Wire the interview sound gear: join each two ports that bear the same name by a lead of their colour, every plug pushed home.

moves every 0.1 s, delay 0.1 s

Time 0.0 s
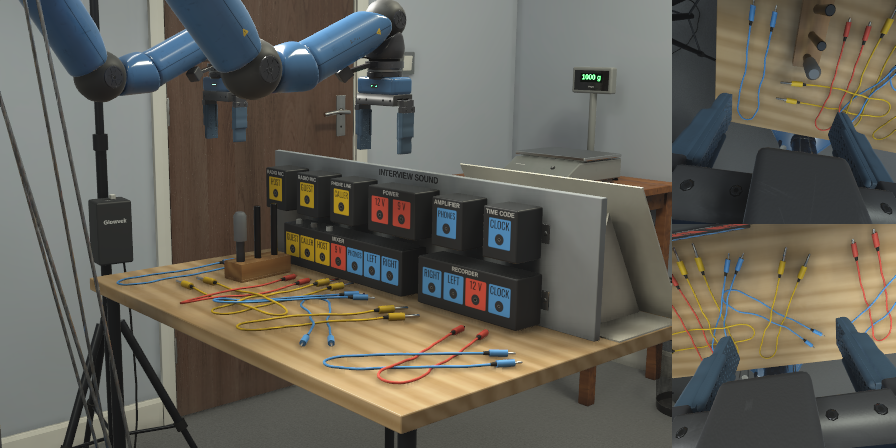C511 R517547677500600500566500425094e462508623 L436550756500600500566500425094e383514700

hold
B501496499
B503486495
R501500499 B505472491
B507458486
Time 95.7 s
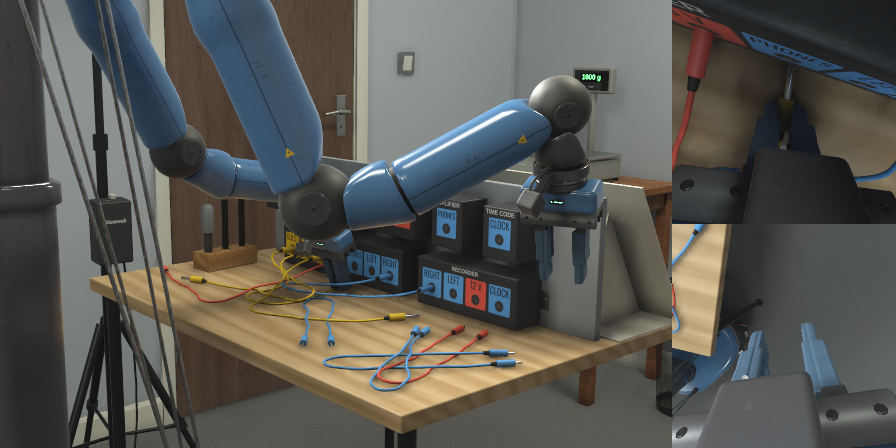C511 R570574549512597523589500455034e489548542 L498623722523594525573500432013e426544659

L490471496
L490464504500501500500
L484464514500502500500
L477470522500503500500
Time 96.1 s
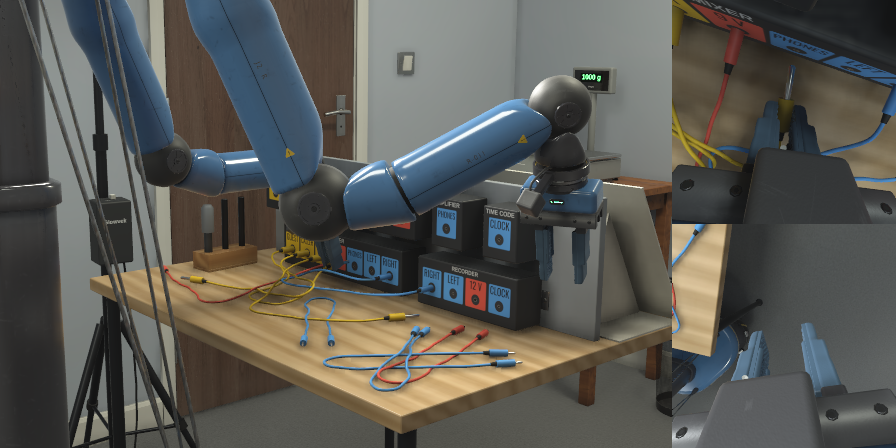C511 R570574549512597523589500455034e489548542 L494610722524594525572500431013e420548655

L472474527500503500500
L469476529500503501500
L469476529500504501500
L470476529500504500500
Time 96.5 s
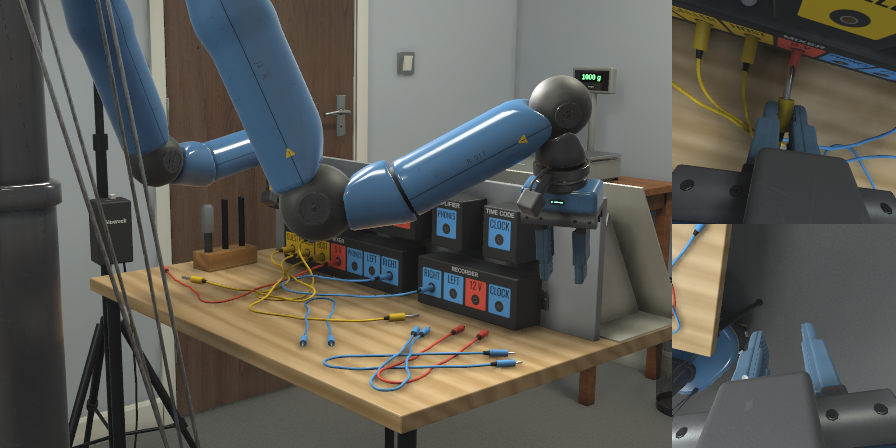C511 R570574550512597523589500455034e489548542 L481598734525594524569500427013e416548658

L470477528500503500500
L470478528500503500500
L474479529500503501500
L482482527500503501500
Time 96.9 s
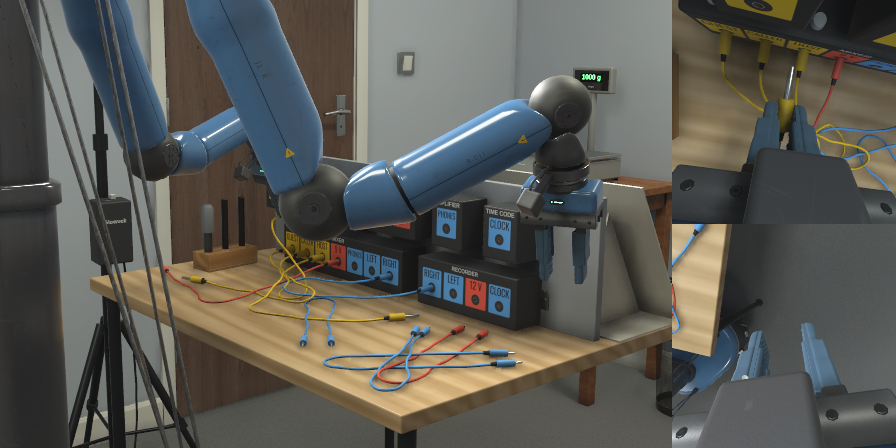C511 R570574549512597523589500455034e489548542 L468588746527594522565500424013e413546664

L497490521
L509496515
L509499507
hold
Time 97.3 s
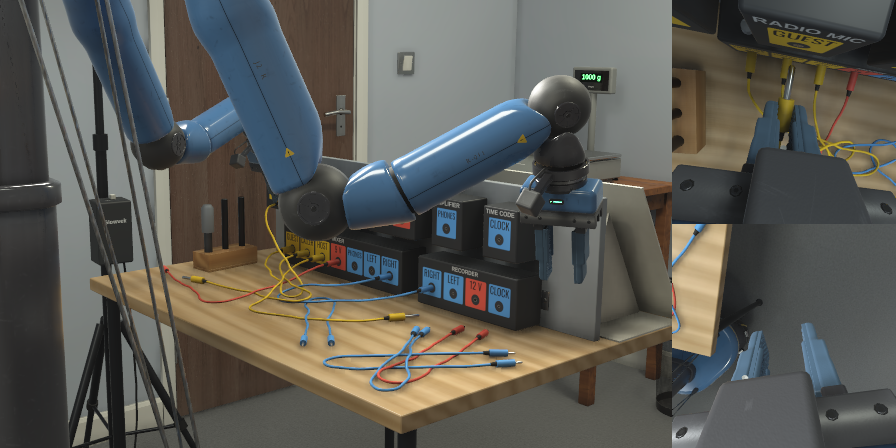C511 R570574550512597523589500455034e489548542 L468584755526594522563500422013e415543672

L500500499
hold
hold
hold
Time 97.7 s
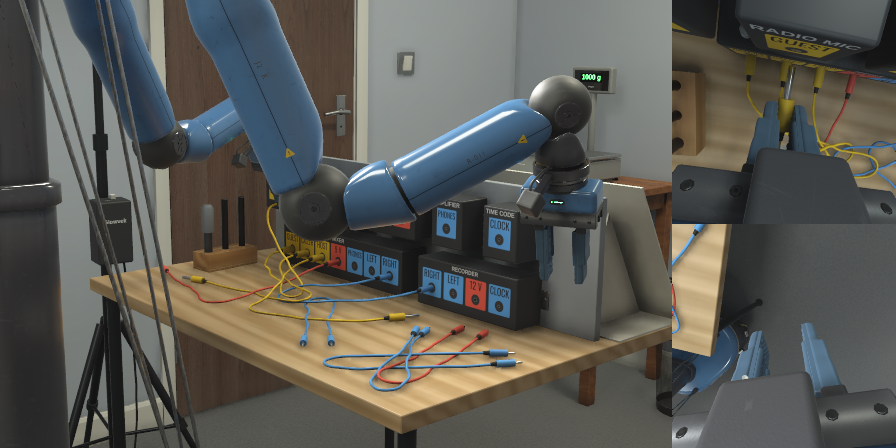C511 R570574549512597523589500455034e489548542 L468584755526594522563500422013e416542672

L504500503500500499500
L508500506
L509499507
L508499507
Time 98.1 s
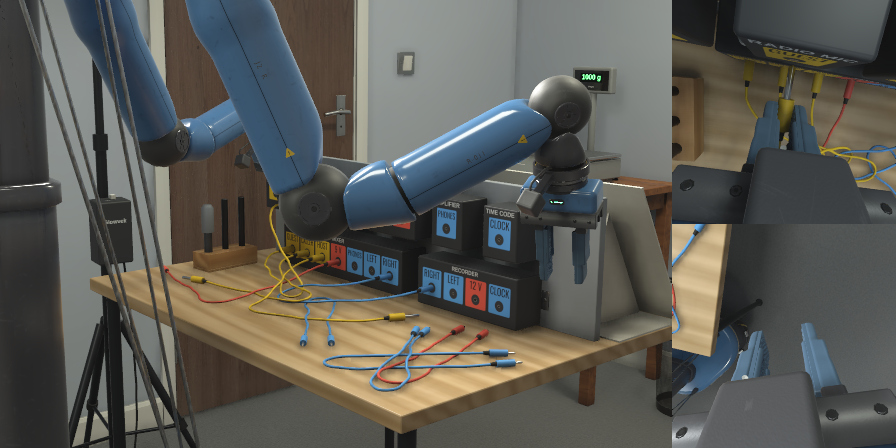C511 R570574549512597523589500455034e489548542 L470585757527594522563500422013e416541674

L509499508
L512500510
L511500510501500499500
L509499508
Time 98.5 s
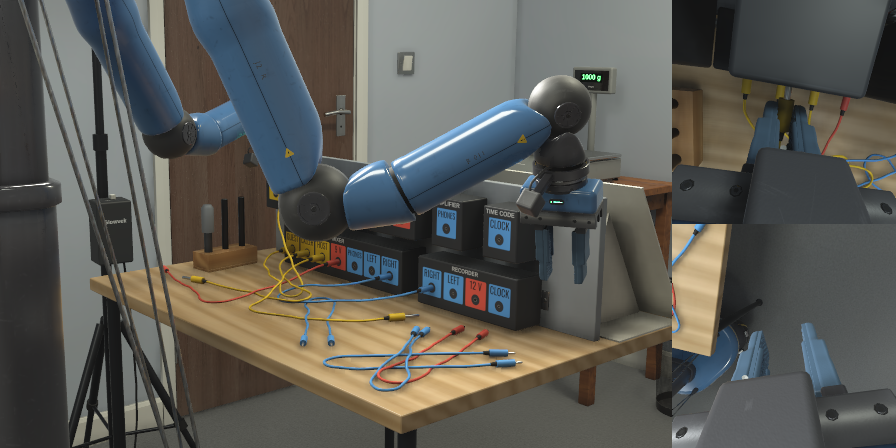C511 R570574549512597523589500455034e489548542 L474584760527594521563500422014e420538678

L510499510
L512499511502500498500
L513498512
L513498512503500497500
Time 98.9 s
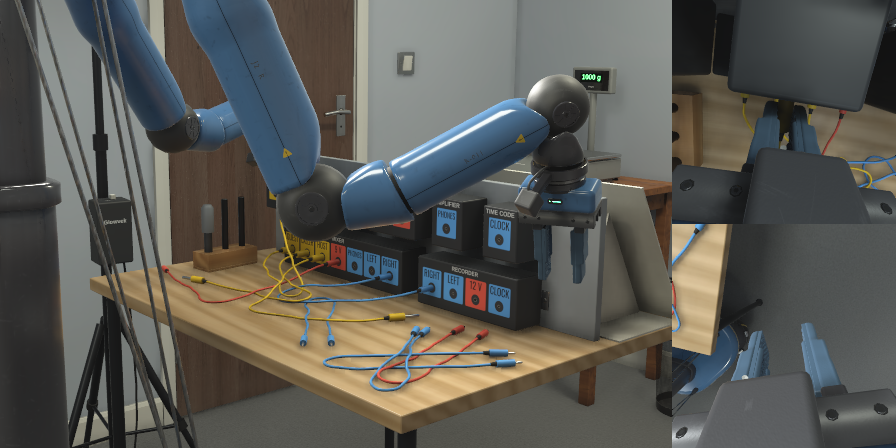C511 R569574549512597523589500455034e489548541 L475584761526594520563499422014e421536680

hold
L508498508504500496500
L504499504503500497500
L499499500502500498500
